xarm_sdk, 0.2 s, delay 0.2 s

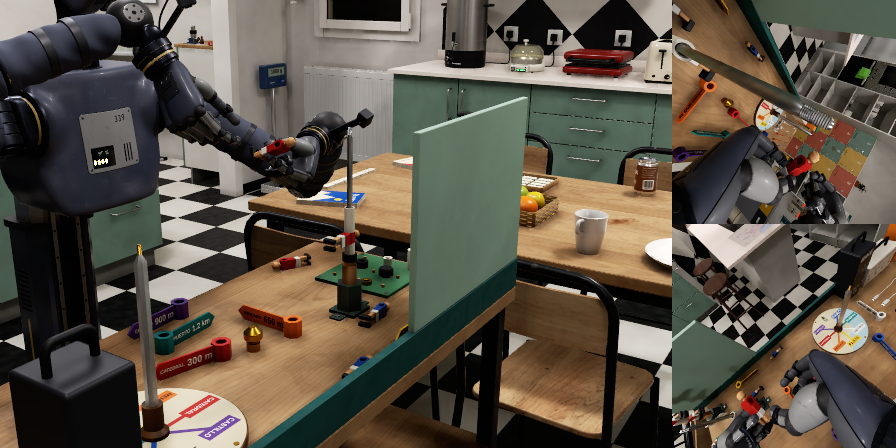R 521 -73 369, 27 76 -60, 58 -62 -52, 16, tips 15 25 124, 15 69 125, 7 43 74, -10 40 66, -22 39 60. L 532 4 316, -7 -91 41, -42 40 82, 2, tips 15 -34 124, 16 -57 126, 7 -45 62, -10 -43 56, -22 -42 51. Base. Camera 1373 -966 600, -56 77 -30, 81 59 0
right.set_servo_cartesian([521.1, -73.1, 369.0, -138.8, -37.4, 15.3])
right.set_gripper_position(145)
right.move_thumb(15.2, 24.9, 124.1)
right.move_index(15.3, 69.2, 125.3)
right.move_middle(6.5, 43.4, 74.1)
right.move_ring(-9.7, 40.1, 65.9)
right.move_little(-21.5, 38.7, 59.7)
left.set_servo_cartesian([531.9, 4.5, 316.4, 63.5, -24.2, 7.3])
left.set_gripper_position(17)
left.move_thumb(15.4, -34.0, 124.0)
left.move_index(16.0, -56.6, 125.7)
left.move_middle(6.6, -45.3, 62.2)
left.move_ring(-10.1, -43.4, 55.7)
left.move_little(-22.0, -41.8, 50.5)
base.move(0.0, 0.0, 0.0)

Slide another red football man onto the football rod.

right.set_servo_cartesian([516.9, -13.9, 382.1, -124.9, -32.6, -6.4])
right.move_thumb(15.3, 25.2, 124.2)
right.move_index(15.2, 69.0, 125.3)
right.move_middle(5.7, 43.5, 74.1)
right.move_ring(-9.7, 40.1, 66.1)
right.move_little(-21.4, 39.2, 59.5)
left.set_servo_cartesian([513.7, 18.3, 342.2, 46.3, -16.0, 15.3])
left.set_gripper_position(0)
left.move_thumb(16.2, -45.7, 120.8)
left.move_index(18.1, -44.4, 121.4)
left.move_middle(6.6, -45.3, 62.1)
left.move_ring(-10.4, -42.8, 55.9)
left.move_little(-21.6, -41.8, 50.5)
base.move(-0.2, 0.0, 0.0)
